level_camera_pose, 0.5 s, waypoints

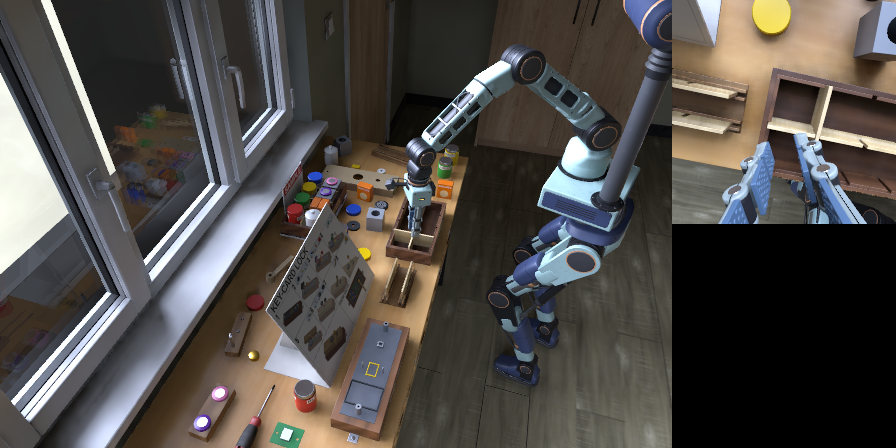R 211 1087 1213, 0 100 1, -15 -1 99, 26. Base. Camera 1214, -2 66 75, 100 3 0
R553772553500600501485499599026 B500500500

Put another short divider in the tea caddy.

R544769540500600501433499574026
